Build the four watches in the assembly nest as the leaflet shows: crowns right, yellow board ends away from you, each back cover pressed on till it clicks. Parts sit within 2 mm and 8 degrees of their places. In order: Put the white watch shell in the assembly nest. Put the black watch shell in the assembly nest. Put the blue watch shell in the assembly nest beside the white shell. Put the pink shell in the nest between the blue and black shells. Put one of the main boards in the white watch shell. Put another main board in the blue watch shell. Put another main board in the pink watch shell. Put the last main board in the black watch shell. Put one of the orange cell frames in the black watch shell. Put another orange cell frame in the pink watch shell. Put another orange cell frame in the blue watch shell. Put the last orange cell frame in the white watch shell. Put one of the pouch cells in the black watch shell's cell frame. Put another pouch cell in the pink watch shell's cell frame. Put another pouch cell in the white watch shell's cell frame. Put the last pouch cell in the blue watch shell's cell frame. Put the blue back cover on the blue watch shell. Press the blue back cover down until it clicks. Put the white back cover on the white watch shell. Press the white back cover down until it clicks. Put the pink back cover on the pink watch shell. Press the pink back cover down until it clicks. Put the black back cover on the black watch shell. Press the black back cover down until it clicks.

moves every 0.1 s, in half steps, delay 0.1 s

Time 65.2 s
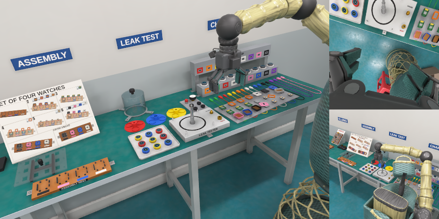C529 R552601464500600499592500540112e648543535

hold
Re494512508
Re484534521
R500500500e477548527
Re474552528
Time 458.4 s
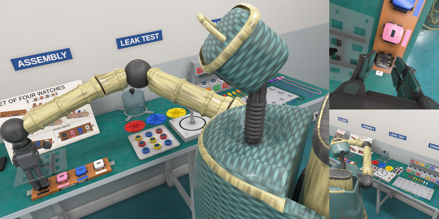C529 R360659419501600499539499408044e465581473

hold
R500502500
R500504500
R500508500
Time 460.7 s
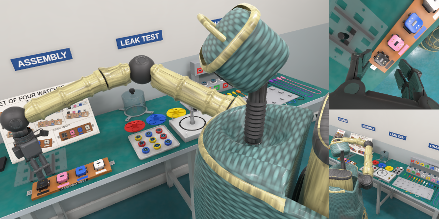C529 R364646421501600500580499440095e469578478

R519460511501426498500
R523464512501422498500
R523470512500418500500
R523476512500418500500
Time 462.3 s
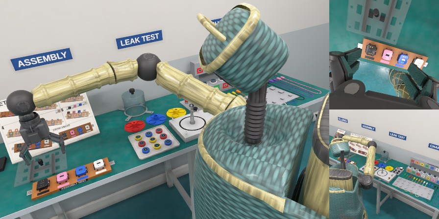C529 R373636426501600501592498539110e474580488

hold
hold
hold
hold
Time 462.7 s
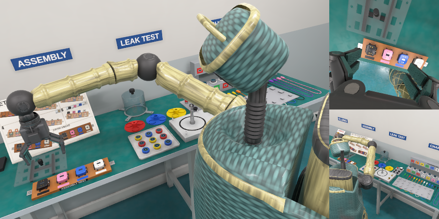C529 R373636426501600501592498539110e474580488

hold
hold
hold
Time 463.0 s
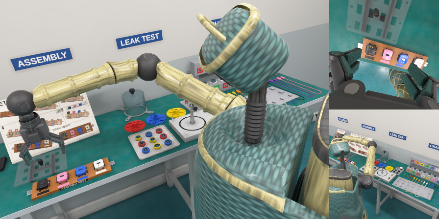C529 R373636426501600501592498539110e474580488

R499500502
done
